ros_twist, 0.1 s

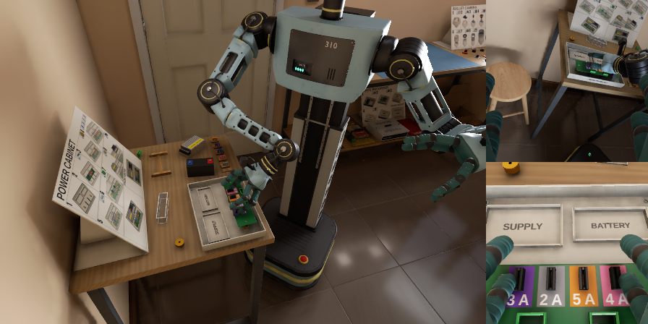R 469 -86 61, 55 -51 -66, -67 -74 0, 85, tips 19 -51 131, 19 51 131, -19 54 130, -19 -54 131. L 376 356 312, 51 -75 -42, -68 -65 35, 112, tips 19 66 131, 19 -66 131, -19 -66 131, -19 66 131. Base. Camera 1014 256 733, -67 -38 -64, -51 86 2

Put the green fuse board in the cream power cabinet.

right_twist: {linear: {x: 0.001, y: 0.001, z: -0.025}, angular: {x: 0.00, y: 0.00, z: 0.00}}
right_gripper: {position: 0.085}
right_thumb: {thumb_x: 0.000, thumb_y: 0.000, thumb_z: 0.000}
right_index: {index_x: 0.000, index_y: 0.000, index_z: 0.000}
right_middle: {middle_x: 0.000, middle_y: -0.018, middle_z: -0.001}
right_ring: {ring_x: 0.000, ring_y: 0.000, ring_z: 0.000}
left_twist: {linear: {x: 0.000, y: 0.000, z: 0.000}, angular: {x: 0.00, y: 0.00, z: 0.00}}
left_gripper: {position: 0.112}
left_thumb: {thumb_x: 0.000, thumb_y: 0.000, thumb_z: 0.000}
left_index: {index_x: 0.000, index_y: 0.000, index_z: 0.000}
left_middle: {middle_x: 0.000, middle_y: 0.000, middle_z: 0.000}
left_ring: {ring_x: 0.000, ring_y: 0.000, ring_z: 0.000}
cmd_vel: {linear: {x: 0.000, y: 0.000}, angular: {z: 0.00}}
